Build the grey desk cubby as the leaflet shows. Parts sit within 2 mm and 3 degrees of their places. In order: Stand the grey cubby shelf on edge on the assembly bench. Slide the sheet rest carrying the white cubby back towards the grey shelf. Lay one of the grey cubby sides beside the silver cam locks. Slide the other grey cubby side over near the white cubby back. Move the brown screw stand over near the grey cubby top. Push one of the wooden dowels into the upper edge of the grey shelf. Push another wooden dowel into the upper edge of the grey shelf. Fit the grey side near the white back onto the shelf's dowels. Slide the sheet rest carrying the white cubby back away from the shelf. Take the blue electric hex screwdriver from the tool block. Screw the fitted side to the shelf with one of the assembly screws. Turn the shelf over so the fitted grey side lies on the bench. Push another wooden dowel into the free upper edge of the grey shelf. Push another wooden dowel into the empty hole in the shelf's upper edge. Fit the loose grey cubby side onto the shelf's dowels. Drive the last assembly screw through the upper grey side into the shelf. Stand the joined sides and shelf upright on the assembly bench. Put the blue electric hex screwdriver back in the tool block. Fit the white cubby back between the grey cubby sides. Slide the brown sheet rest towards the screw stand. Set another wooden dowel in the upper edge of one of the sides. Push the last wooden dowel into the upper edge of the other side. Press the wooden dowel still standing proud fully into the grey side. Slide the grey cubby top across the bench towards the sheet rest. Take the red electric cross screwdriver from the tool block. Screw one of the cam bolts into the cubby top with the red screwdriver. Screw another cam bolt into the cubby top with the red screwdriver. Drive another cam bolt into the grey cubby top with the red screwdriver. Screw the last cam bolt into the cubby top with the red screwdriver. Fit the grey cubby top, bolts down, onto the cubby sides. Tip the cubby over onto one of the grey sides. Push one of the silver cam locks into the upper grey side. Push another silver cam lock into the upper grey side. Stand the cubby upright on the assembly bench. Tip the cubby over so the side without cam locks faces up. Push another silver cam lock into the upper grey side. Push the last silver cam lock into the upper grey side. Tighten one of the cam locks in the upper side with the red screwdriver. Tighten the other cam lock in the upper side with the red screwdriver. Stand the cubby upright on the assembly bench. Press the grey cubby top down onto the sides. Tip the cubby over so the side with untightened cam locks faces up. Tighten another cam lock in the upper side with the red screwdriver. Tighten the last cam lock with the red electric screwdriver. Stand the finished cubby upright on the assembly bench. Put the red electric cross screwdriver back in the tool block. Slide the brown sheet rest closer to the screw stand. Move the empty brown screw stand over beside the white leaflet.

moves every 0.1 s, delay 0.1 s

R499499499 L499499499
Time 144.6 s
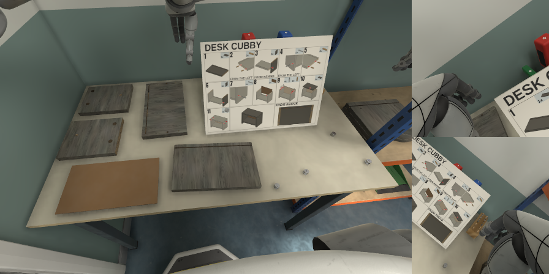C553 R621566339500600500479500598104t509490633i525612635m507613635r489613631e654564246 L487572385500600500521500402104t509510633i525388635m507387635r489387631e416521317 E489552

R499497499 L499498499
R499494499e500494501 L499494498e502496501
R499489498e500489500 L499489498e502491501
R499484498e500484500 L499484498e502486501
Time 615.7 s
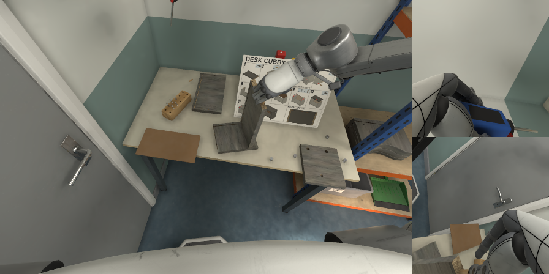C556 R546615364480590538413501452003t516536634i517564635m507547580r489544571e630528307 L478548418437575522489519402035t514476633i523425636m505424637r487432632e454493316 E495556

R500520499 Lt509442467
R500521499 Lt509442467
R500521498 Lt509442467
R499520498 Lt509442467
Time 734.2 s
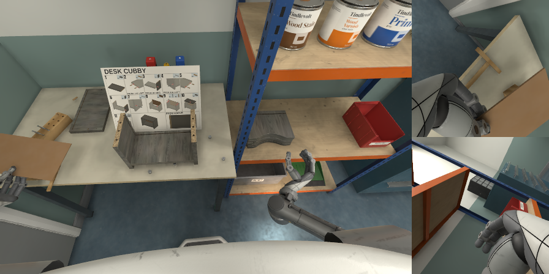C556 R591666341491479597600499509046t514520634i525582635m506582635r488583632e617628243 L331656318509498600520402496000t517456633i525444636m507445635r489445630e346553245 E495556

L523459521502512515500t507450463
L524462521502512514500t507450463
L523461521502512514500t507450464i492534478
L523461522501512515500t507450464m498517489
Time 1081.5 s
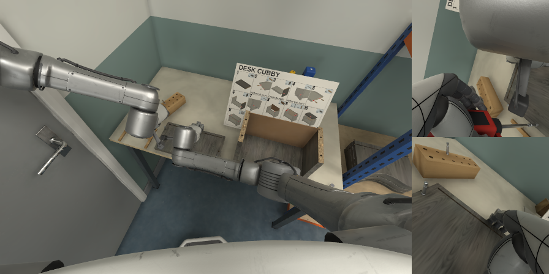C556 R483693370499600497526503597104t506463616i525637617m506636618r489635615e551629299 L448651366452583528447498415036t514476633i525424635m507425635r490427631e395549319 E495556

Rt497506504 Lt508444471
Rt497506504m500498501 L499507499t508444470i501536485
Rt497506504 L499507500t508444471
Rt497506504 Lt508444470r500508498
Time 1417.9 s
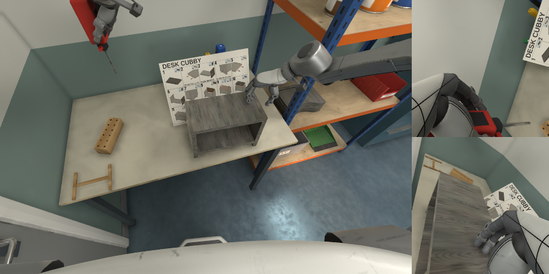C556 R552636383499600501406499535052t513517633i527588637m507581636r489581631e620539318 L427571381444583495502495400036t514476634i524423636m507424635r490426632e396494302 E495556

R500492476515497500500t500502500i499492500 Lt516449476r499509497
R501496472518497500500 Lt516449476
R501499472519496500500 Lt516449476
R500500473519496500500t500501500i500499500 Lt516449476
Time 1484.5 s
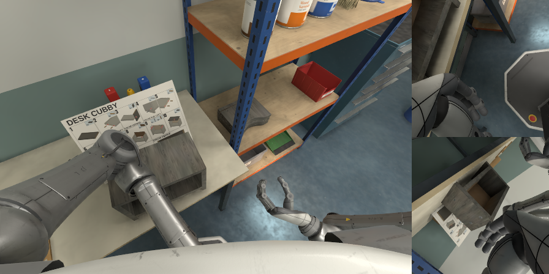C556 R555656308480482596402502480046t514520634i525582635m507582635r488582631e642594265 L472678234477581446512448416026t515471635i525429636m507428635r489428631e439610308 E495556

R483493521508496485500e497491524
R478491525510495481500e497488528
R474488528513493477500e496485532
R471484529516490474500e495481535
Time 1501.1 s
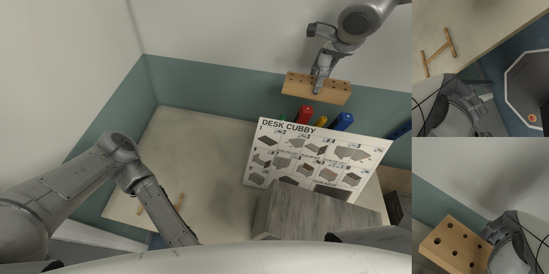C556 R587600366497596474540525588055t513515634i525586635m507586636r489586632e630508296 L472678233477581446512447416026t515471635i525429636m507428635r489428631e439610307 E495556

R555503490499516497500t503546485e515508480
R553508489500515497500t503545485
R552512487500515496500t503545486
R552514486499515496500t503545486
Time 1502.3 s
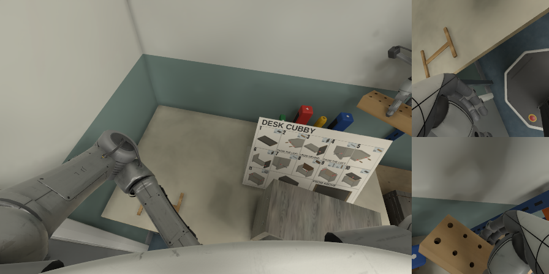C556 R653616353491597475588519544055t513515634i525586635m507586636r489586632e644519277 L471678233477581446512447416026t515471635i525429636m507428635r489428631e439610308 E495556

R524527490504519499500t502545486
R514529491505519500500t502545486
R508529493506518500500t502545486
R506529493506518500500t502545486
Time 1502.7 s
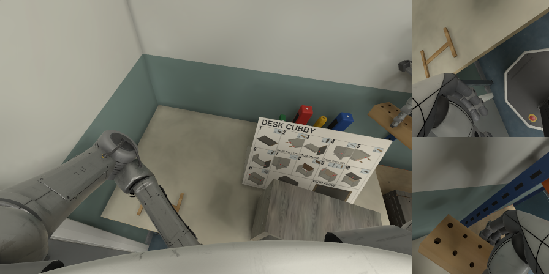C556 R664628349486598483597518519055t513515634i525586635m507586636r489586632e644524280 L471678233477581446512447416026t515471635i525429636m507428635r489428631e438610308 E495556

R504528494505517501500t502545486
R504525494505516501500t502545486
R503522494504513500500t502545486
R502519494504512500500t502545486
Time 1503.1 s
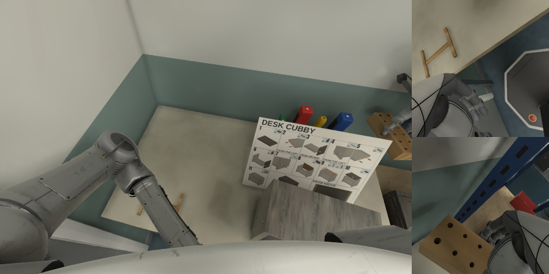C556 R667641348481598495598518496055t513515634i525586635m507586636r489586632e644529285 L471678233477581446512447416026t515471635i525429636m507428635r489428631e438610308 E495556

R502516495503510500500t502545486
R502513496503509501500t502545486
R501510497502507501500t502545486
R500506497502505500500t502545486
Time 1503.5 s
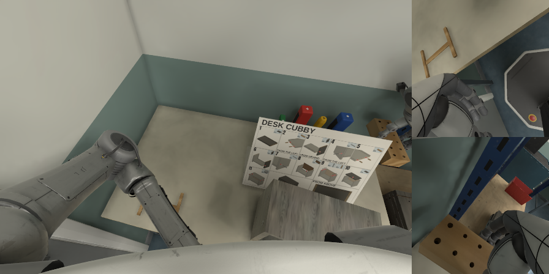C556 R668649346480598502596520482055t513515634i525586635m507586636r489586632e643533288 L471678233477581446512447416026t515471635i525429636m507428635r489428631e438610308 E495556

R500502497501503500500t502545486
Rt502545486
Rt502545486
R498497499t502545486
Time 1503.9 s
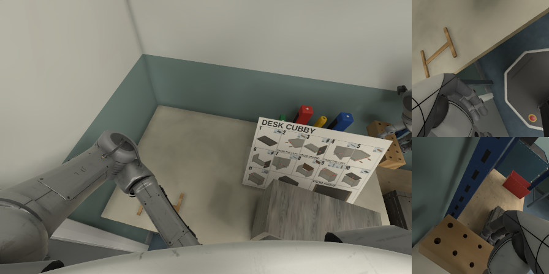C556 R668651346480598505595521477055t513515634i525586635m507586636r489586632e643535288 L471678233477581446512447416026t515471635i525429636m507428635r489428631e438610308 E495556

R498499499t502545486
R499508501t501545486m500484496
R499518502t501545486
R499524503t501545486
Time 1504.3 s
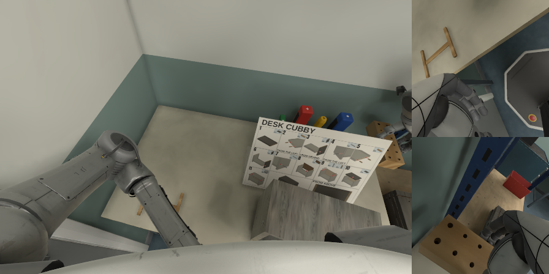C556 R668653347480598505595521477055t513515634i525586635m507586636r489586632e643536289 L471678233477581446512447416026t515471635i525429636m507428635r489428631e439610308 E495556

R499524504501500499500t501545486
R499524503t501545486
R498524503t501545486
R499524502t501546486
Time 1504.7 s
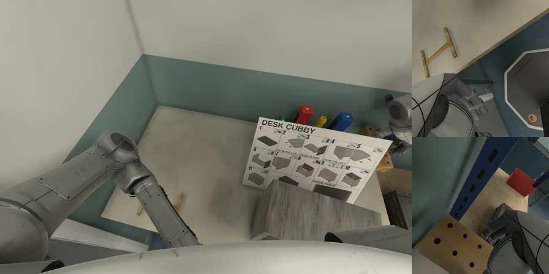C556 R668664348480598505595520477055t513515634i526586635m507586636r489586632e640544295 L471678233477581446512447416026t515471635i525429636m507428635r489428631e438610307 E495556

R499523501t501545486
R499523500t501545486
R499523500t501545486
R499521499t501545486
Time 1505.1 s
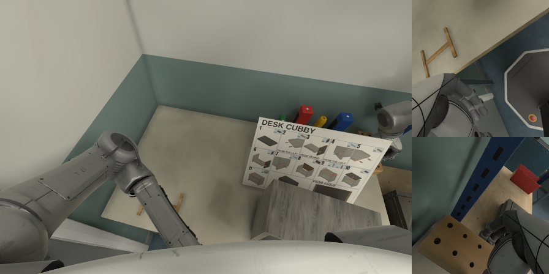C556 R668675349480598505595520477055t513515634i526586635m507586636r489586632e638553299 L471678233477581446512447416026t515471635i525429636m507428635r489428631e438610307 E495556

R499517498t501545486
R499512498t501545486
R499508499t501545486
R499503499t501545486
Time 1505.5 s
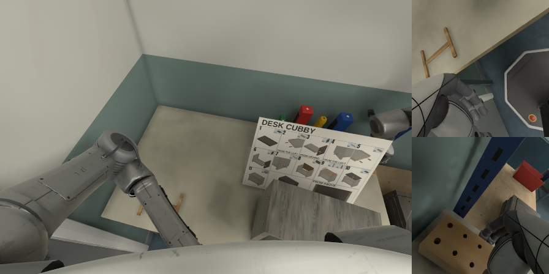C556 R668684350480598505595520477055t513515634i526586635m507586636r489586632e636561300 L471678233477581446512447416026t515471635i525429636m507428635r489428631e438610307 E495556

Rt501545486
Rt501545486
Rt501545486
Rt501545486
Rt501545486
R498497499t501545486
R497496499t501545486
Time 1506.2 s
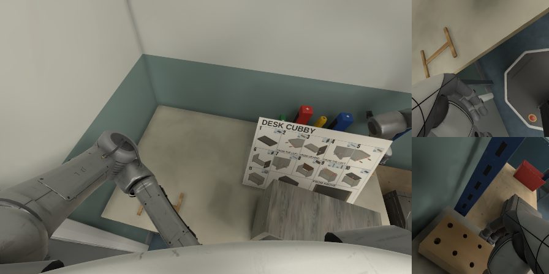C556 R668685350480598505595520477055t513515634i526586635m507586636r489586632e635563301 L471678233477581446512447416026t515471635i525429636m507428635r489428631e438610307 E495556

Rt501545486r501493499
Rt501545486
Rt501545486
Rt501545486i497473494
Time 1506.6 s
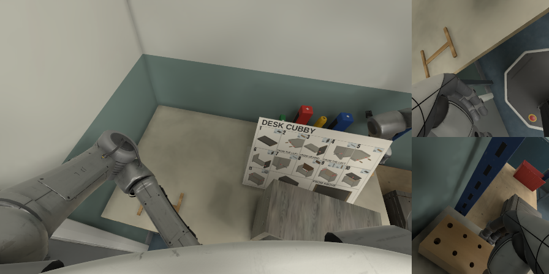C556 R668685350480598505595520477055t513515634i526586635m507586636r490586632e635562301 L471678233477581446512447416026t515471635i525429636m507428635r489428631e439610307 E495556

R499498498t501545486
R499500498t501545486
R500501498t501545486
R500501498t501545486
R500501498t501545486
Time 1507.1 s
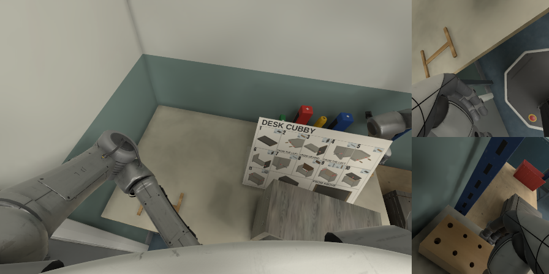C556 R668686350480598505595520477055t513515634i525586635m507586636r490586632e635563301 L471678233477581446512447416026t515471635i525429636m507428635r489428631e439610307 E495556

R499501498t501545486
R499501498t501545486
R500503498t501546485
Rt501546485
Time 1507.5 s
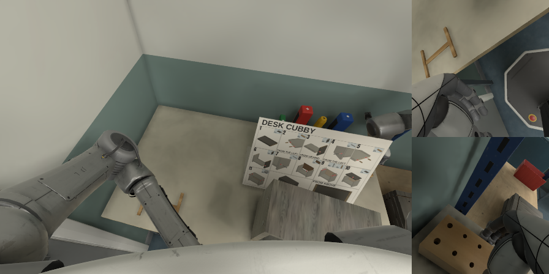C556 R668687350481598505595520477055t513515634i525586635m507586635r490586632e635564301 L471678233477581446512447416026t515471635i525429636m507428635r489428631e439610308 E495556

R499498499t501546485m499485496
Rt501547485
Rt501546485
R499498498t501546485
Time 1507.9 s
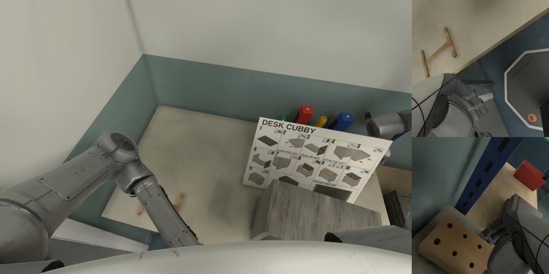C556 R668687350481598505595520477055t513514634i525585635m507586635r490585631e635564301 L472678233477581446512447416026t515471635i525429636m507428635r489428631e439610308 E495556

Rt501546485
Rt501546485r499493499
R499499498t500536491i499480496m500489497r500495499
Rt499513499i500493500m500496500r500498500
Rt500499500i500501500m500501500r501501500
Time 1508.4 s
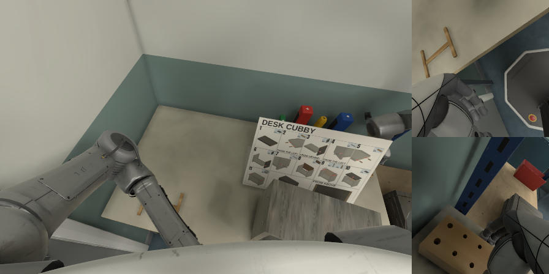C556 R668687349481598505595520477055t513514634i525585635m507586635r489585631e635564301 L471678233477581446512447416026t515471635i525429636m507428635r489428631e439610308 E495556

hold
Ri500501500m500501500r500502500
Rt500501500i500501500m500501500
Rt500499500i500503500m500503500r500503500
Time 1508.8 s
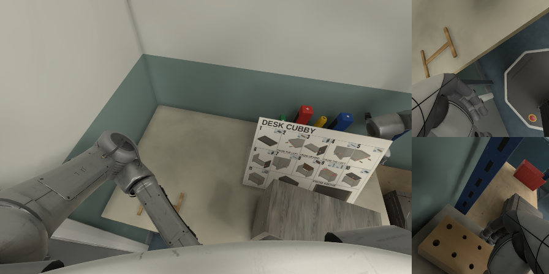C556 R668687349481598505595520477060t512511634i525587636m507587635r490587631e635564301 L471678233477581446512447416026t515471635i525429636m507428635r489428631e439610308 E495556

Rt499495500i500507500m500507500r500506500
Rt499493500i500509500m500509500r499509500
Rt499493500i500510500m500510500r499510500
Rt499497500i500506500m500506500r499506500
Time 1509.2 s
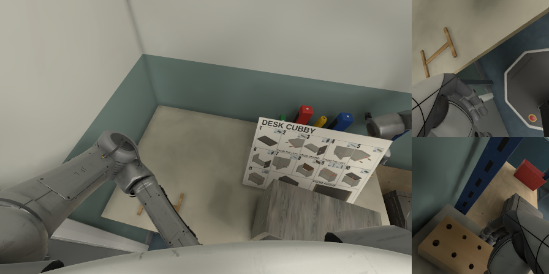C556 R668687349480598505595520477073t511505634i525595636m507595635r489594631e635564301 L471678233477581446512447416026t515471635i525429636m507428635r489428631e439610308 E495556

Ri500502500m500502500
Rt500501500i500499500m500499500
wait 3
R499489499
R499480499
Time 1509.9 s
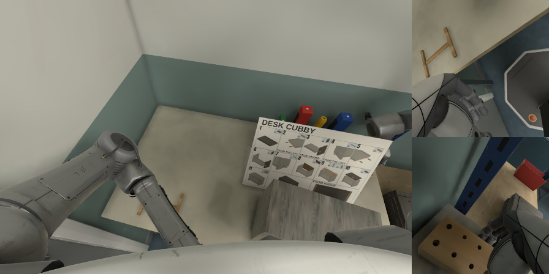C556 R668687349480598505595520477078t511504634i525598636m507598635r489599631e635564301 L471678233477581446512447416026t515471635i525429636m507428635r489428631e439610308 E495556

R499475499
R499475499
R499474499
R498473499
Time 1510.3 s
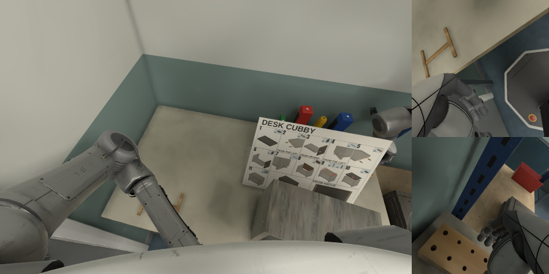C556 R668678349481598505595520477078t511504634i525598636m507598635r489599631e638557299 L471678233477581446512447416026t515471635i525429636m507428635r489428631e439610308 E495556

R498468498
R497463497
R498460496
R497460496
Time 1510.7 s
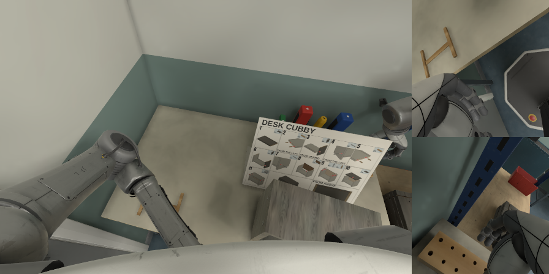C556 R668666349481598505595520477078t511504634i525598636m507598635r489599631e640546295 L471678233477581446512447416026t515471635i525429636m507428635r489428631e439610307 E495556

R497460496
R497460497
R497462497
R497464497e502480488
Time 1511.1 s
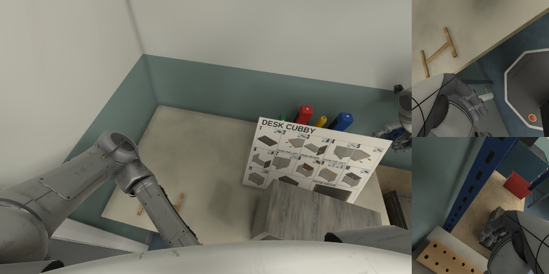C556 R667650348481598506595520477078t511504634i525598636m507598635r489599631e643535288 L471678233477581446512447416026t515471635i525429636m507428635r489428631e439610308 E495556

R498469497e502485489
R498476497e502491491
R499487497499500500500e501497496
Re499500502
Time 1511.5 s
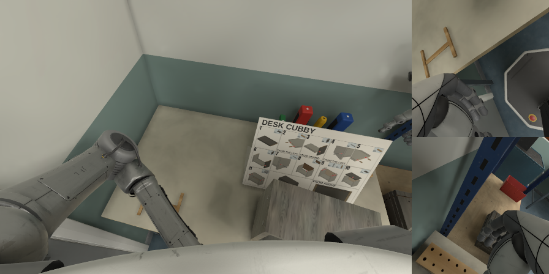C556 R667638347481598505595520477078t511504634i525598636m507598635r489599631e645529282 L471678233477581446512447416026t515471635i525429636m507428635r489428631e439610308 E495556

hold
hold
hold
hold
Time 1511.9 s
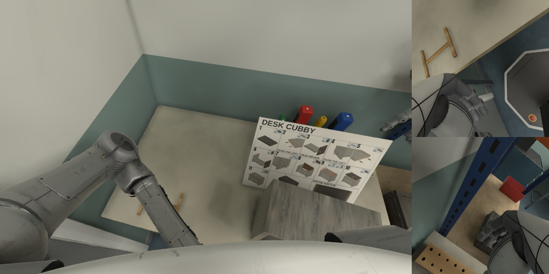C556 R667637347481598505595520477078t511504634i525598636m507598635r489599631e645528282 L471678233477581446512447416026t515471635i525429636m507428635r489428631e439610308 E495556

hold
R499499498
hold
hold
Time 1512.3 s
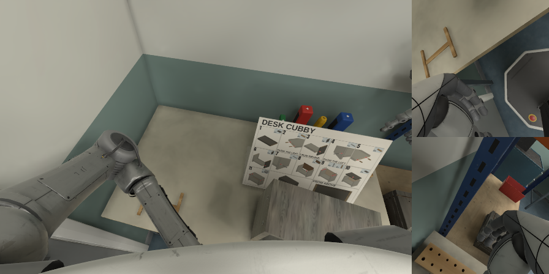C556 R667637347481598505595520477078t511504634i525598636m507598635r489599631e645528282 L471678233477581446512447416026t515471635i525429636m507428635r489428631e439610308 E495556

hold
hold
hold
hold
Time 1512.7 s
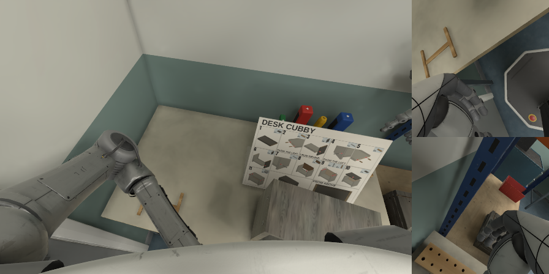C556 R667637347481598505595520477078t511504634i525598636m507598635r489599631e645528282 L471678233477581446512447416026t515471635i525429636m507428635r489428631e439610308 E495556

done
